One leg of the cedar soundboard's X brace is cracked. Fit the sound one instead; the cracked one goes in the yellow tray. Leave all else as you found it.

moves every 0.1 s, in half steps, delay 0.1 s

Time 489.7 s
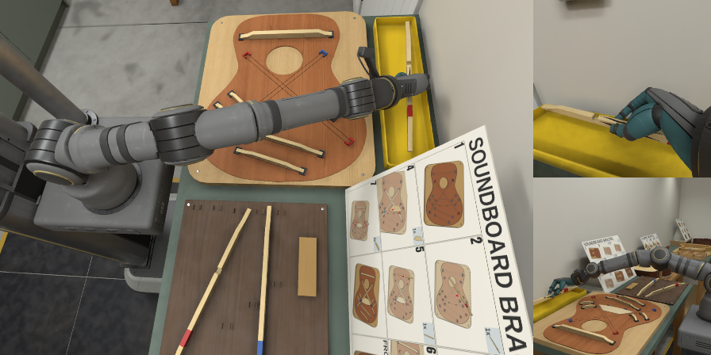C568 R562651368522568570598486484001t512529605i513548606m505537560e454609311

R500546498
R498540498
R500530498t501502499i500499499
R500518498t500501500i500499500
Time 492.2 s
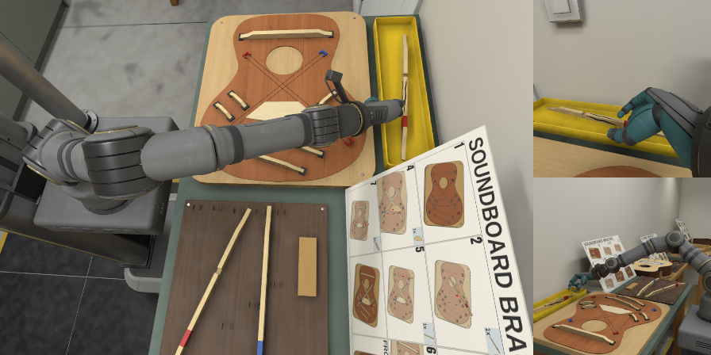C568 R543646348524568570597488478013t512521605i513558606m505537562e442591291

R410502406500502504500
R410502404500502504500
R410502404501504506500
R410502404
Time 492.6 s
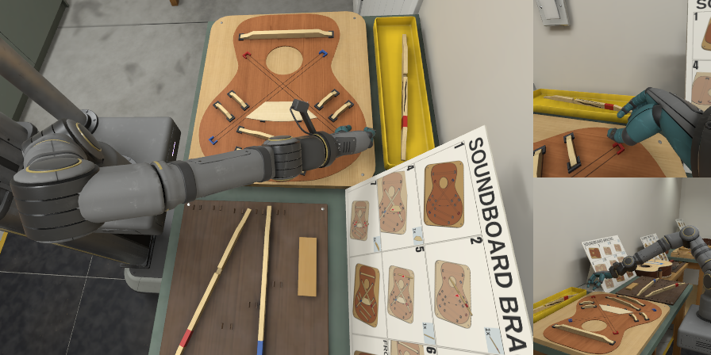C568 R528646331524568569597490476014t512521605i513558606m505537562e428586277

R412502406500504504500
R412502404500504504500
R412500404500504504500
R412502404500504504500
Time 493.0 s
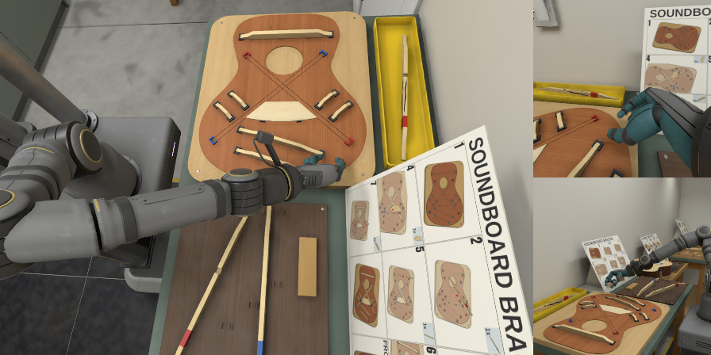C568 R512647315525569568596492473014t512521605i513558606m505537562e411584266

R412500404500504504500
R412502404500504504500
R412502404500504504500
R412502404e382538489
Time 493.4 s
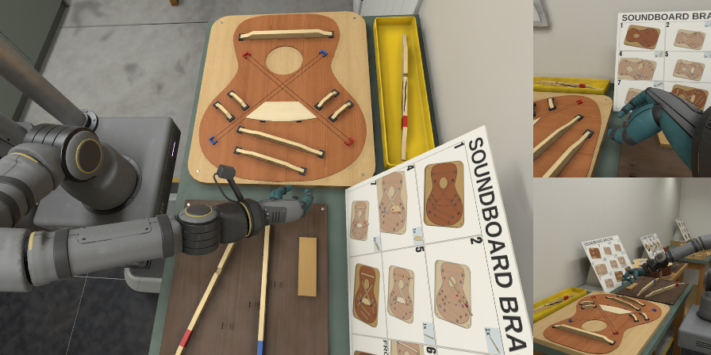C568 R496647298525570567595494470014t512521605i513558606m505537562e391587260

R412500404500504504500e387540499
R412500404500504504500e392540509
R414500404500504504500
R414502404500504504500
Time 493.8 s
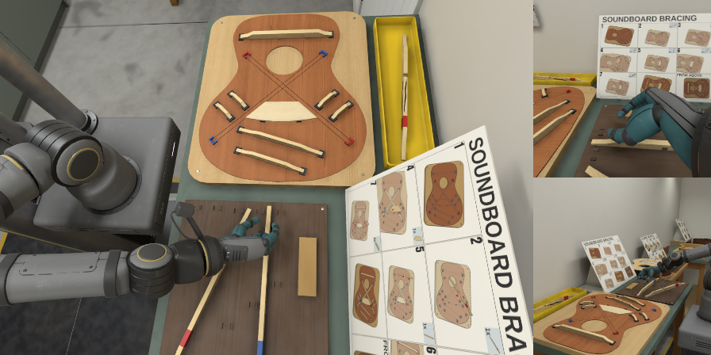C568 R481646282526570566594496467014t512521605i513558606m505537562e371593259

R414502404500504504500
R414502406500504504500
R419502410500504504500
R428502419
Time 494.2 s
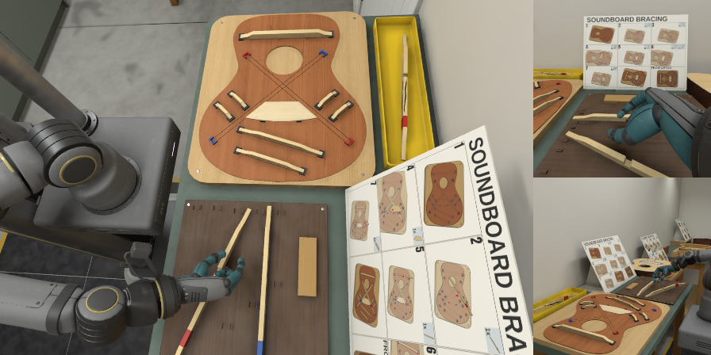C568 R466646266526570566593498464014t512521605i513558606m505537562e356599263

R441504433500502504500
R461510456500502502500
R480518476
R493516491
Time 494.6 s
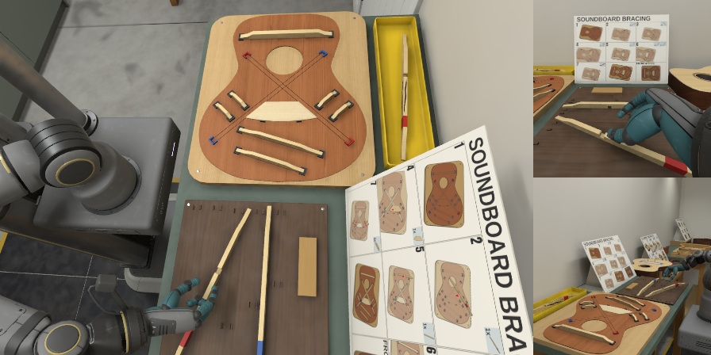C568 R456647255527571566593500463014t512521605i513558606m505537562e350602267

hold
R502506500
R502504500
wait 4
R504504502
hold
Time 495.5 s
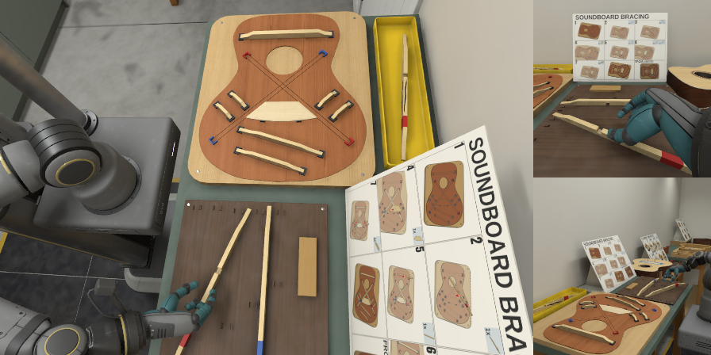C568 R455649254527571565593500463014t512521605i513558606m505537562e349603267

hold
R502502500
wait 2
R502516500t500502500i500498500
R500532500t500503500i500497500
R500546500i500497499
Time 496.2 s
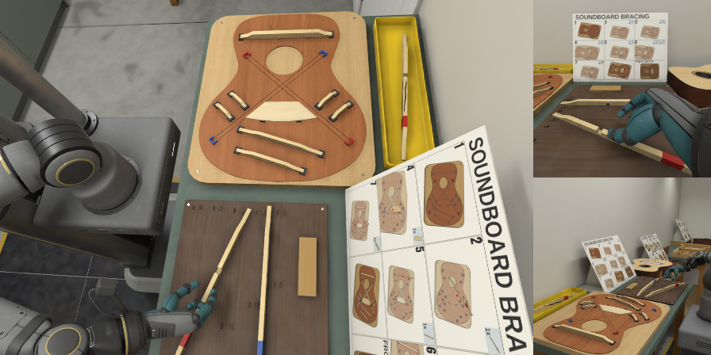C568 R455649254527571565593500463013t512521605i513557606m505537562e350603266

R500550500t500502500i500498500
R502546500t500502499i500497499
R502536500t500501500i499500500
R502522500
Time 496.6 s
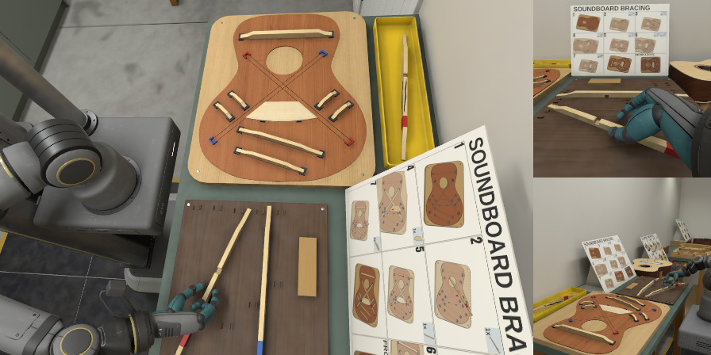C568 R455657254527571566593500463009t513524604i513554605m505537562e350606265

Ri500501500
hold
Rt500502500i500498500
Rt500505500i500496500
hold
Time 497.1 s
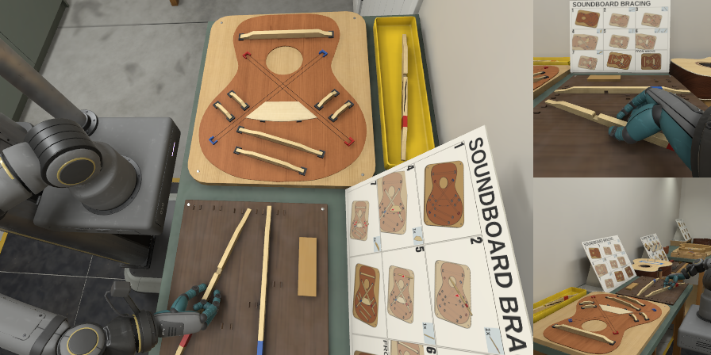C568 R455659254527571565593500463008t513525604i513554605m505537562e350607264

Rt500505500i500496500
Rt500505500i501496500
Rt500505500i501496500
Rt500501500i500499500
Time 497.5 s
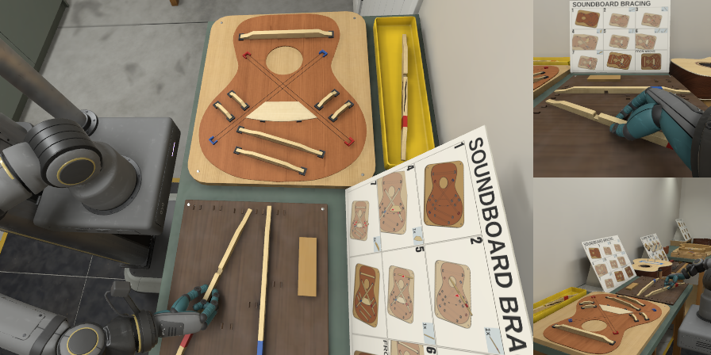C568 R455659254527571565593500463001t513530605i513550605m505537562e350607264

Rt500501499i500499499m500500499
R502500500
R502490500t500503499i500497499m500500498
R502478500
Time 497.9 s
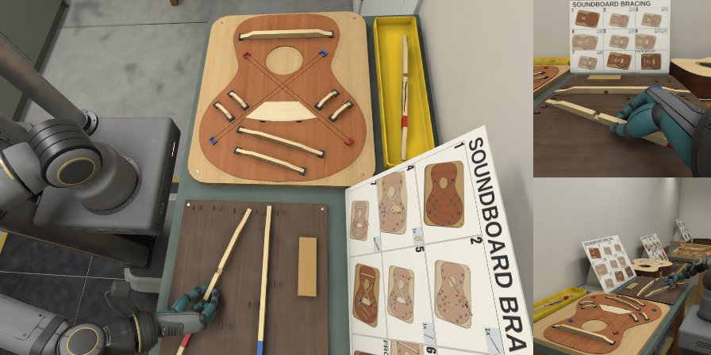C568 R455659254527571565593500463000t513530605i513550605m505537562e350607264

R502464502
R502456502
R502456502
R500466500
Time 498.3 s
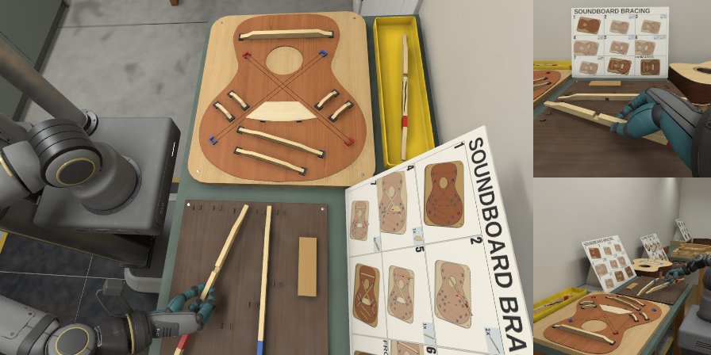C568 R455652255526571565593500463000t513531605i513549605m505537560e350604266

R500480500
hold
hold
hold
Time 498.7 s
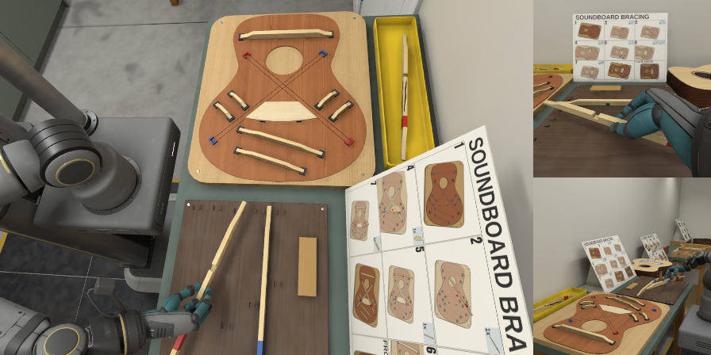C568 R455648255527571565593500463000t513531605i513549605m505537560e350602267

R507496507502498500500
R510488519500494500500e504498498
R518488540500488500500e510494495
R526494562500482502500e517496488
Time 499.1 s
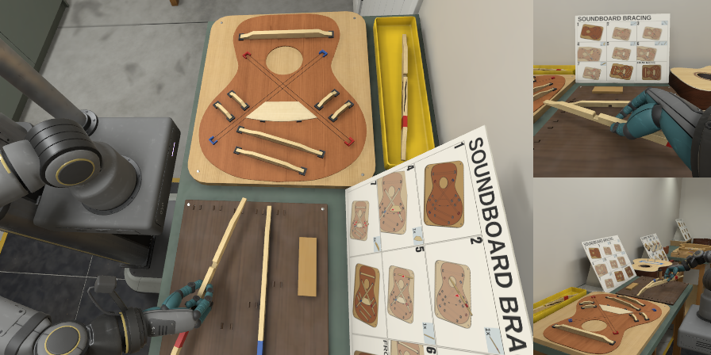C568 R456647256525571566594500465000t513531605i513549605m505537560e350602267

R539502587500476502500
R544504604500470500500
R550502618500466500500
R550502624500464500500
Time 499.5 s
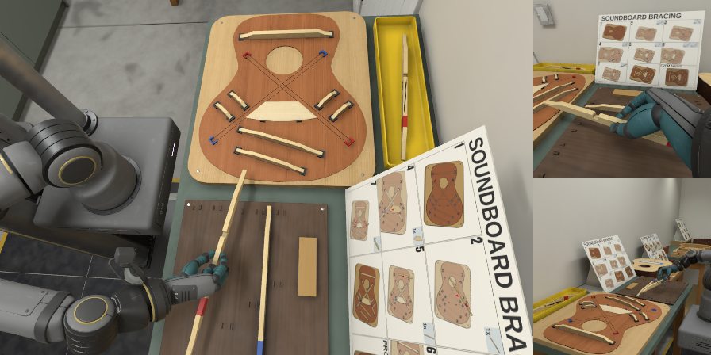C568 R462647272515571569598500479000t513531605i513549605m505537560e354601264

R553502625500464500500
R553502625500464500500
R553502625500464500500
R553502627500464500500
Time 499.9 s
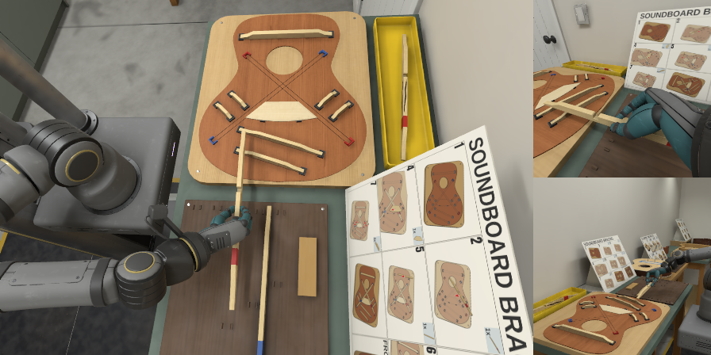C568 R470646294499571570600500501000t513531605i513549605m505537560e366599258

R553502627502464500500
R553504627502464500500
R553504627500464500500e630504495
R553502627500464500500
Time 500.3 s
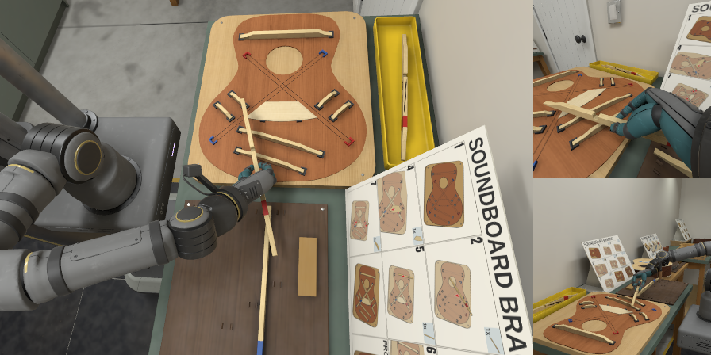C568 R479646316483571569597501524000t513531605i513549605m505537560e387598253

R551502628500464500500
R551502628500464500500
R553502627500464500500
R553502627500464500500
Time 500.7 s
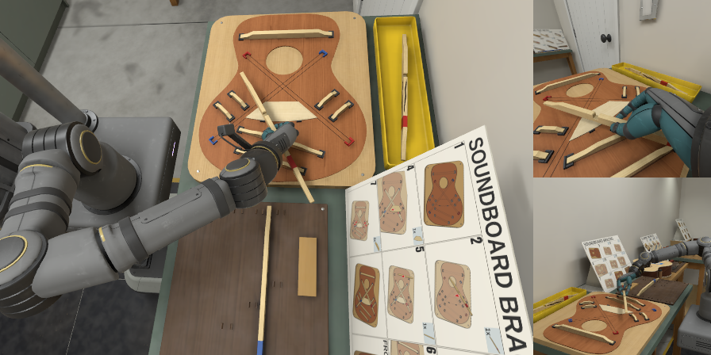C568 R487646338467571562589501545000t513531605i513549605m505537560e411599256

R550502622500466500500
R545504614500470500500
R537516591500476500500
R527530566500482498500
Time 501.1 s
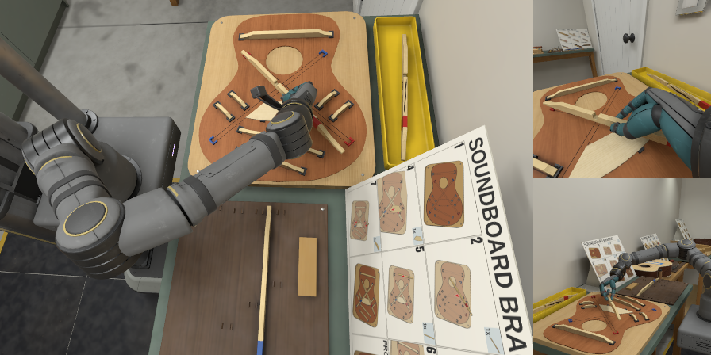C568 R495647359454571554578502563000t513531605i513549605m505537560e433602268

R516538537
R508536515
R502524502
hold
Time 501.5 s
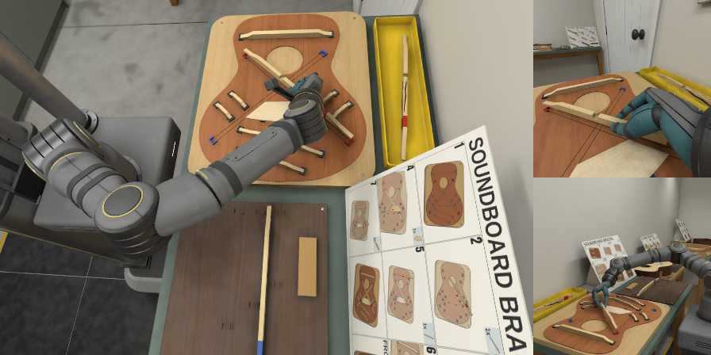C568 R498652366452571551574502567000t513531605i513549605m505537560e441607276

R500506498
hold
hold
hold
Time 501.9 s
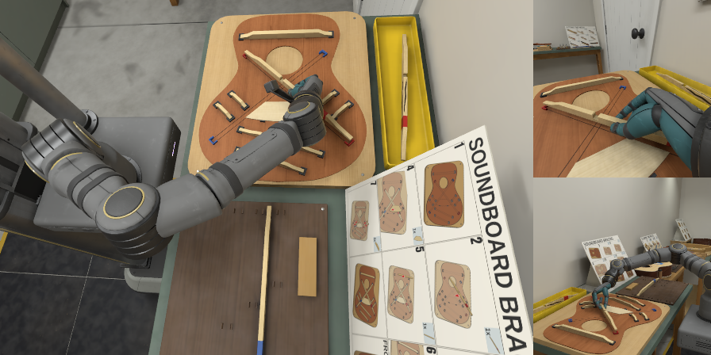C568 R498653366452571551574501567000t513531605i513549605m505537560e441608275

hold
R500500498
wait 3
R498506500
R496508500502500502500
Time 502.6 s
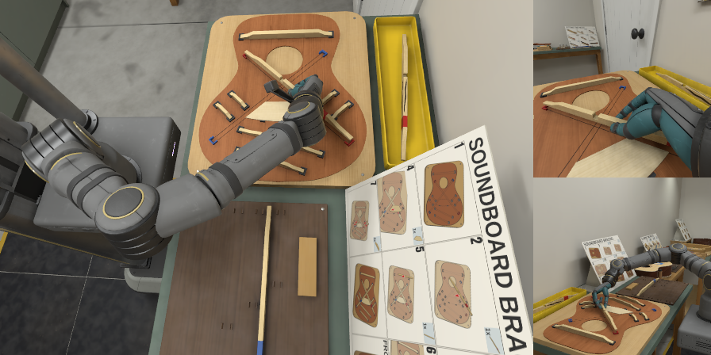C568 R498653366452571551574501567000t513531605i513549605m505537560e441608275

R496512500e499512494
R498514498e502514496
R500516498
R500516500
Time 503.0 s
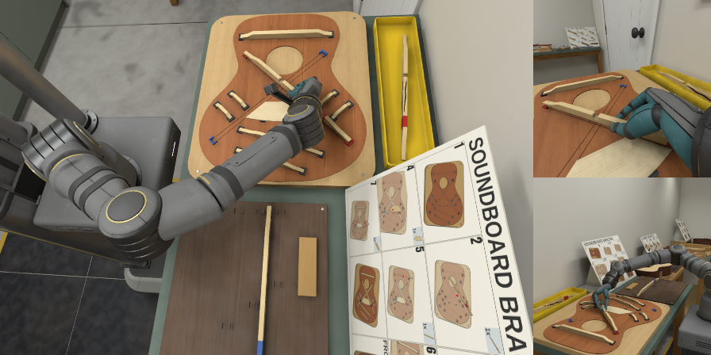C568 R497655366452570552574501567000t513531605i513549605m505537560e441609275

hold
R500506500
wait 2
R500500498
R500498500498500498500
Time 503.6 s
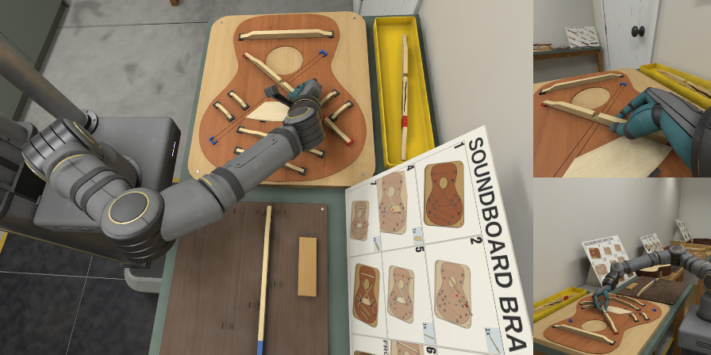C568 R497656366452570552574501567000t513531605i513549605m505537560e442610275

R502500500
R502502500
R502506498498500500500
R500508498
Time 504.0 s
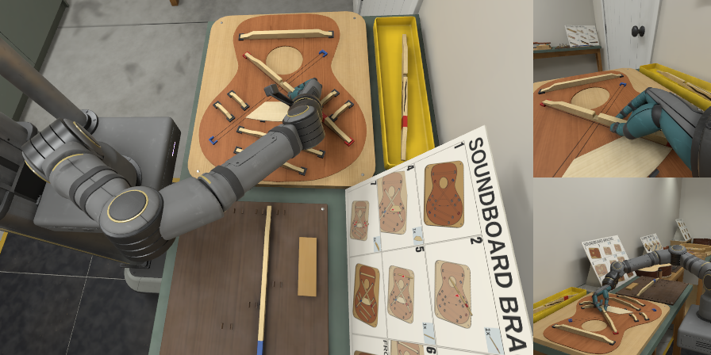C568 R498656366452571551574501567000t513531605i513549605m505537560e442610275

hold
hold
R500504500
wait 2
Rt500502500i500499500
Rt499500500i500501500
Rt500499500
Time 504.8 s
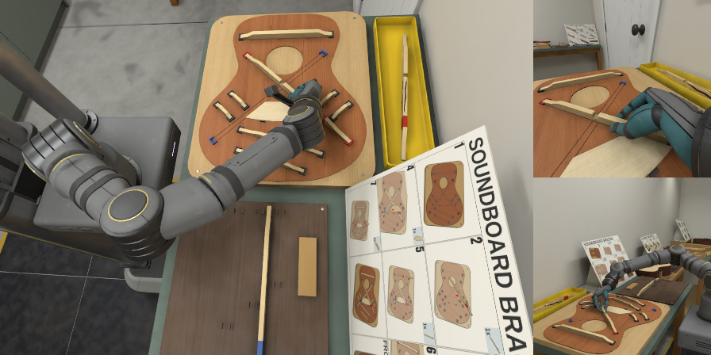C568 R498657366452571551574502567001t513530605i513550605m505537560e442610275

Rt500498500i500502500
Rt500497500i499503500
Rt500497500
Rt500496500i499503500m500500501
Ri500502500
Rm500500502
hold
R500494500t500498500i500502500
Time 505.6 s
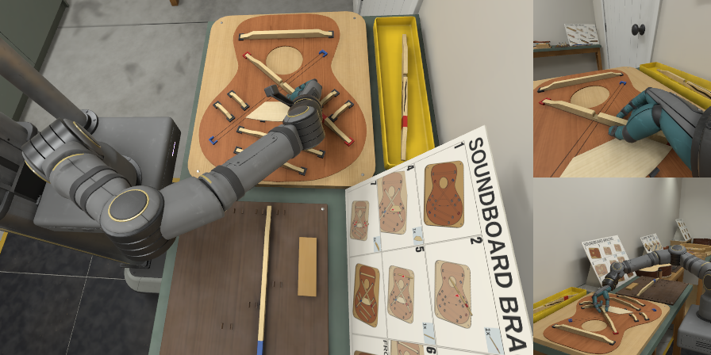C568 R498657366452571551574502567008t512525605i513554605m505537562e442610275

R500478500
R499460492500502500500t500496500i500504500
R498444480500504500500i500503500
R493448452502510500500
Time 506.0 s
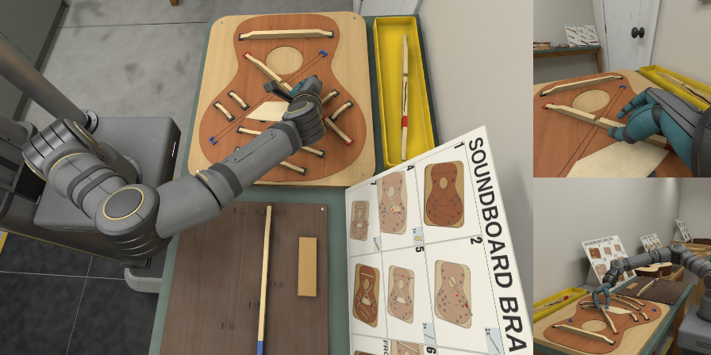C568 R498652365452572551575502567012t512522605i513556605m505537562e441608275

R488468419502516500500
R483490387502520500500
R481500371502522502500e415494430
R481502367502524502500e411500434
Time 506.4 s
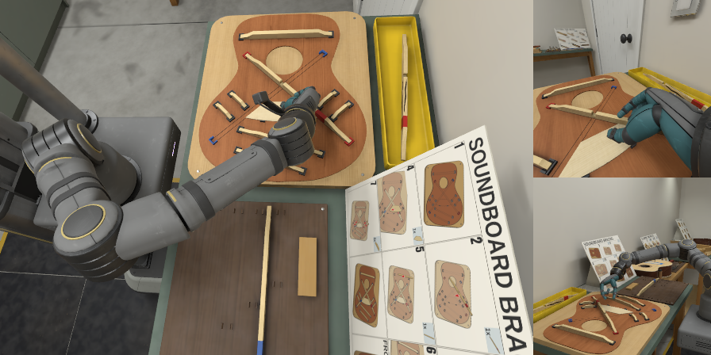C568 R496646351458571556581501559014t512521605i513558605m505537562e432603267

R481502367500524502500e408502443
R481502367500524500500
R481502367500524500500
R481502367502524500500
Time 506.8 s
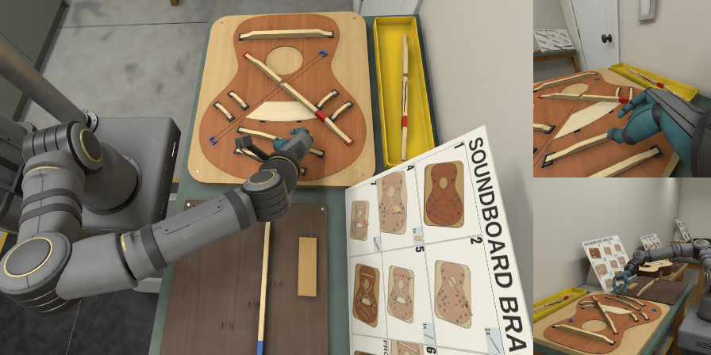C568 R492646328467571562589501546014t512521605i513558605m505537562e416603257

R481502367500524502500
R481504367500524502500
R481502367500524500500
R481504367500524500500e435512488
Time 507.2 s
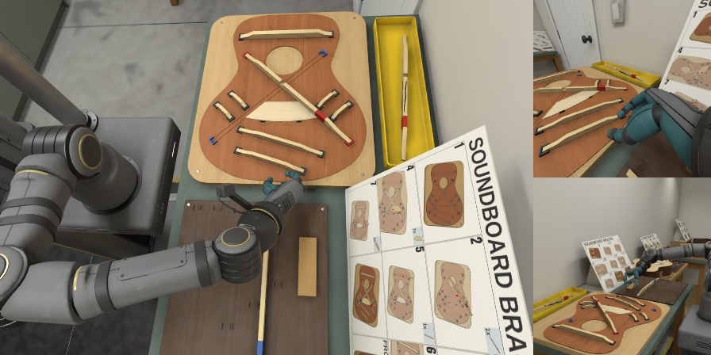C568 R489646305477570567595501532014t512521605i513558605m505537562e401604252

R481502367500524500500e441512492
R481502367500524500500e449516493
R481502367502526500500
R481504371502524500500
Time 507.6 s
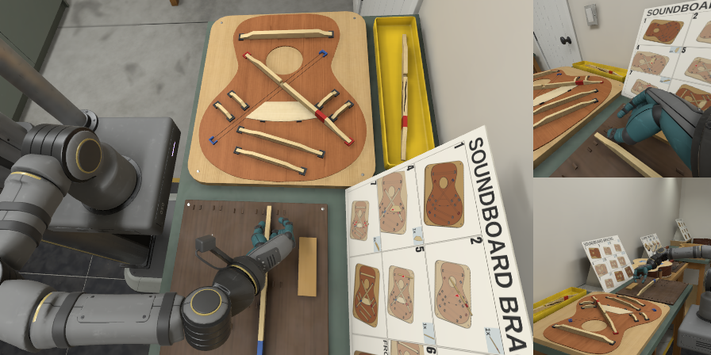C568 R486646281487570570598500518014t512521605i513558605m505537562e390606250

R482504375500524500500
R485504389500520500500
R487502405500518500500
R491508431500514500500
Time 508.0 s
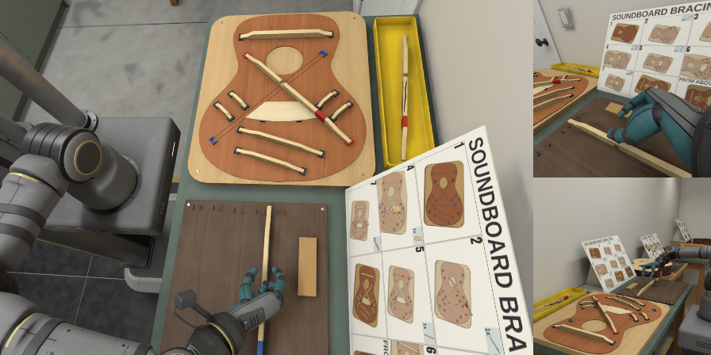C568 R483646260497569572600500504014t512521605i513558605m505537562e385608250

R494516456
R498518480
R501514492500502500500
hold
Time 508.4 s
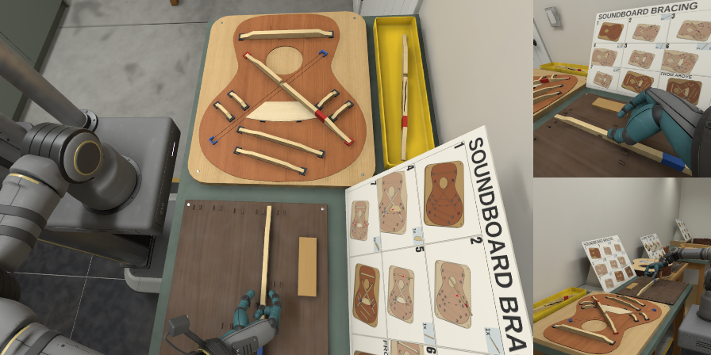C568 R482648252501569572600500499014t512521605i513558605m505537562e385610249

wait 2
R500502502
hold
R500510502t501502500i500498500
R500522502
R500538502t501503500i500499500
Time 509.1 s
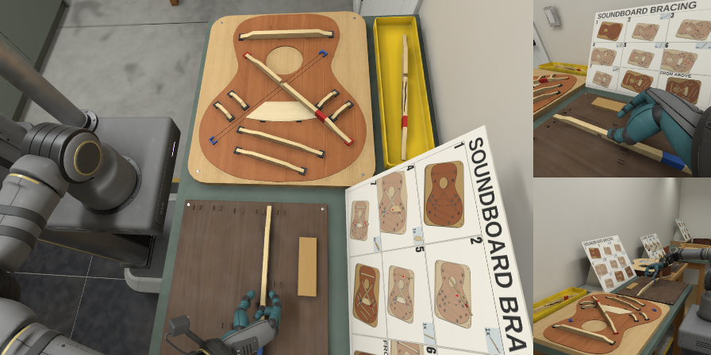C568 R482649252502569572600500498014t512521605i513557605m505537562e384610249

R500548502t500504499i500498499m500500499
R500550502t500502500i500498500m499500500
R500542500t500503499i500498500m500500499
R500528500
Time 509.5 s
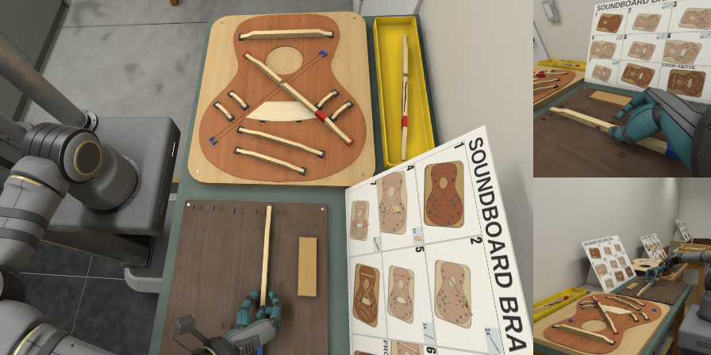C568 R482656252502569572600500498009t513525604i513555605m505537562e385613249

Rt500499500m500500501
Rt500499500m500500501
hold
Rt500504500i500496500
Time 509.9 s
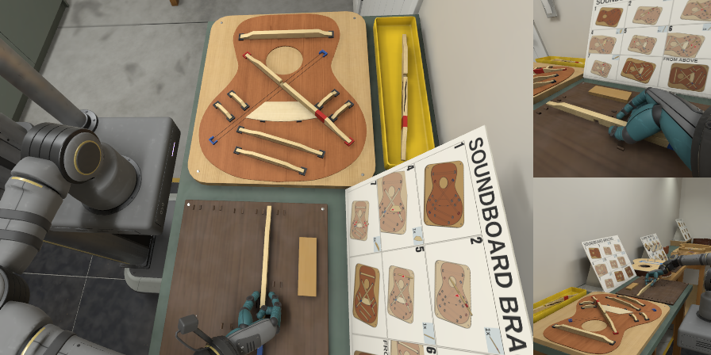C568 R482659252502569572600500498008t513525604i513554605m505537562e385614248

hold
Ri500496500
Rt499504500i500495500
Rt499504500i500495500
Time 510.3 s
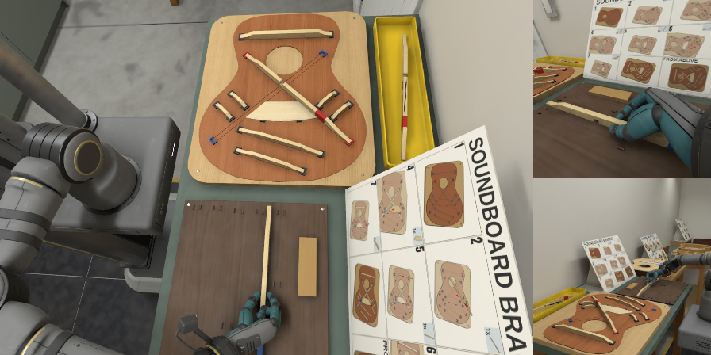C568 R482659252502569572600500498002t513529604i513550605m505537562e385614248

Ri501495500
Rt500501499i500498499
Rm500500499
R502498502m500500498e498502500
R502486502e500498500
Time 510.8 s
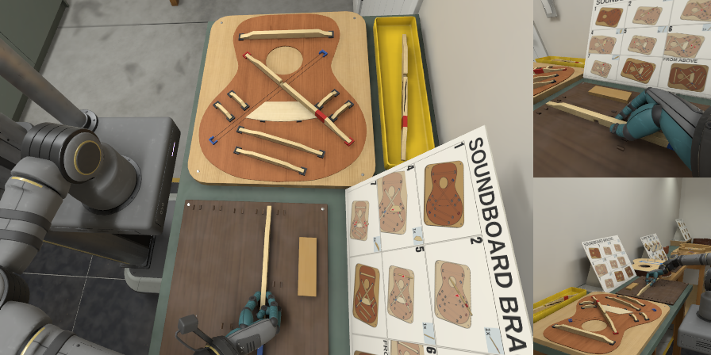C568 R482659252502569572600500498001t513529604i513548606m505537562e385614248

R500470500
R500458500
R500454500
R502460502
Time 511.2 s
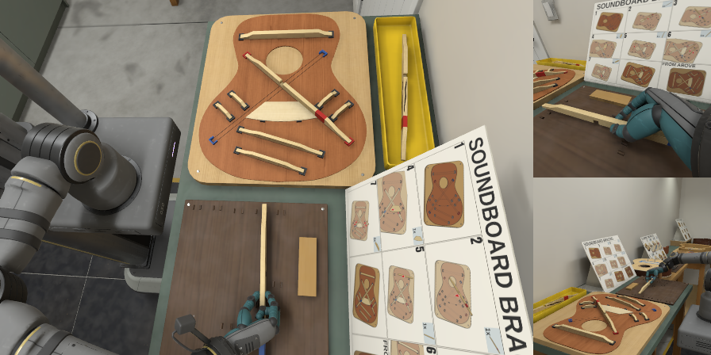C568 R482654252502569572600500498001t512529604i513548605m505537561e384613249

R502472502
hold
R500496500
hold
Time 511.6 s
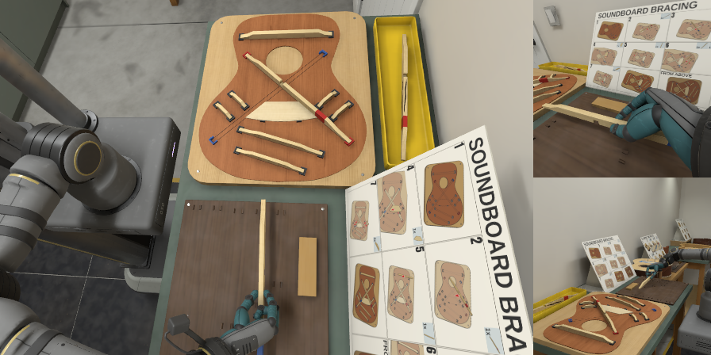C568 R482649253502569572600500498001t512529604i513548605m505537561e384610249

hold
hold
hold
Rt501502500i500499500m500500499
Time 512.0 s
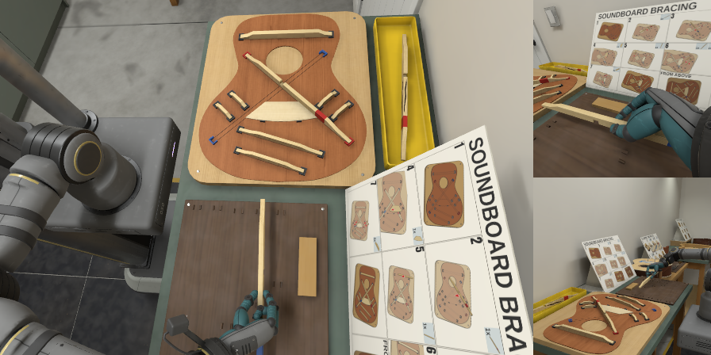C568 R482648253502569572600500498001t512529604i513548605m505537561e384610249

R502504502
hold
hold
Ri500498499
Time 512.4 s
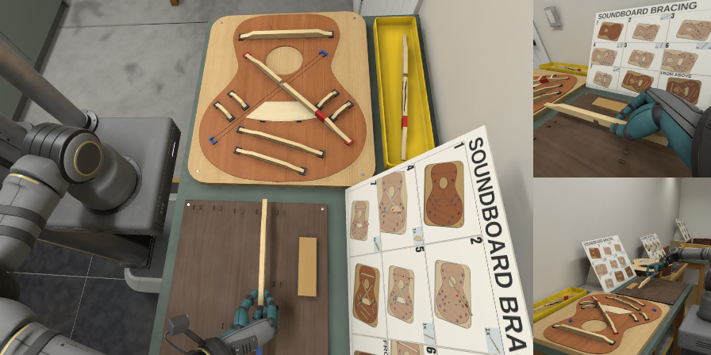C568 R482648253502569572600500498001t513529604i513549606m505537560e384610249

hold
hold
R501494510500502500500
R500488522500504500500
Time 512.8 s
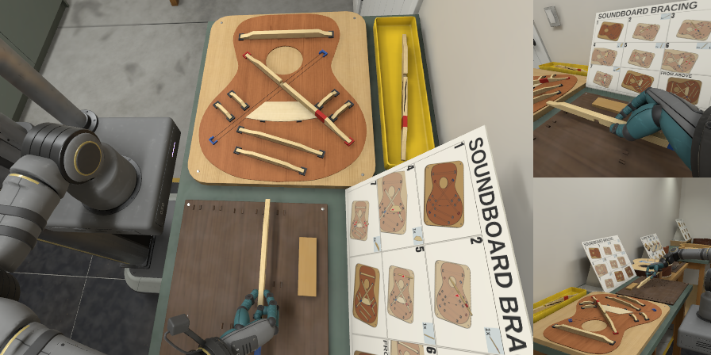C568 R482648253502569572600500498001t513529604i513548605m505537560e384610249

R499488546500510500500
R497496571500514500500
R499500597500520500500
R507502614500524500500e460454524
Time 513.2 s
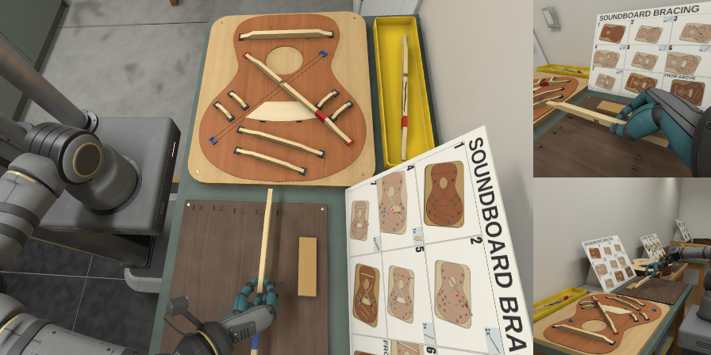C568 R482647259505569572600500493001t513529604i513548605m505537560e380606251

R516502625500526500500
R527502628500526500500
R535502629500526500500
R543504628500526500500
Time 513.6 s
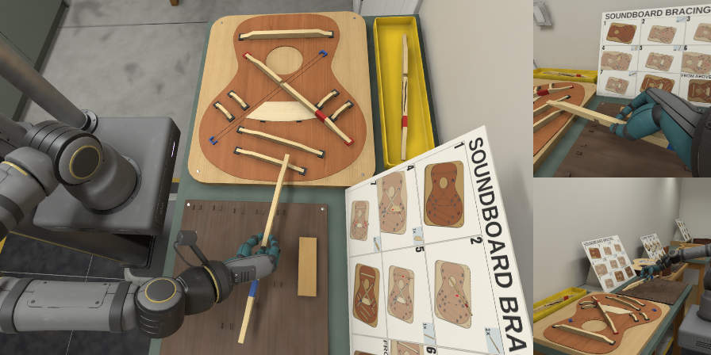C568 R484646280516570570598500479001t513529604i513548605m505537560e375597255

R545504626500526500500
R547502626500526498500
R543502626500526498500
R541502629500526498500
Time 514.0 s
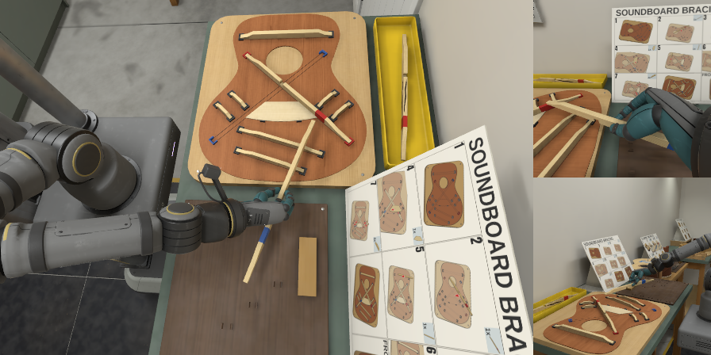C568 R492647302526570567593500464001t513529604i513548605m505537560e387581264

R533504629500528500500
R525502628500528500500
R513502609500524498500
R503500588500518498500
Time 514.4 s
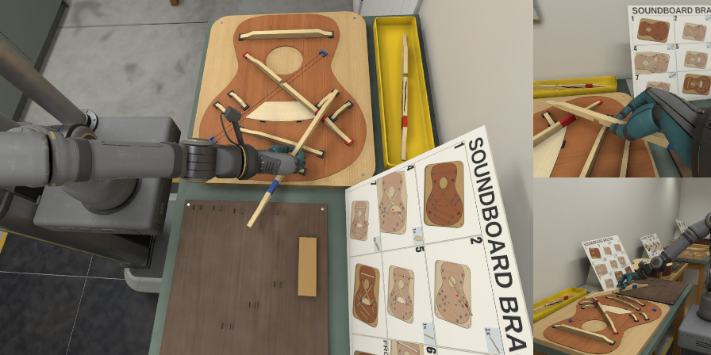C568 R498647325536570562586500449001t513529604i513548605m505537560e402566286

R497500573500514498500
R493500567500514500500
R488502565500514500500
R482502564500514500500
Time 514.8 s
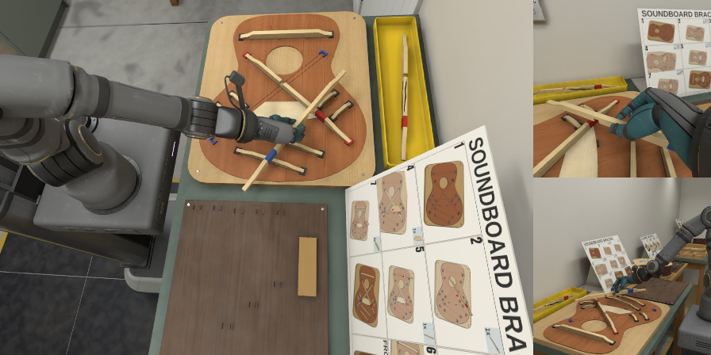C568 R499646339543569557580499440001t513529604i513548605m505537560e406562303

R478502562498512500500
R472502563498512500500
R459504574500514500500
R444506584500518500500
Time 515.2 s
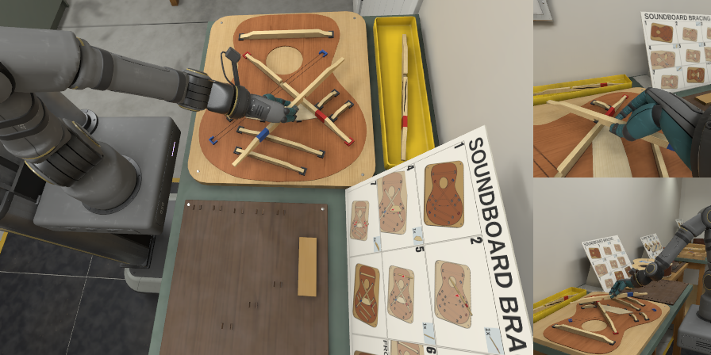C568 R495646350548570553575499434001t513529604i513548605m505537560e406561309

R438508580500516500500
R444510566500514502500
R466518542
R484524522500504500500
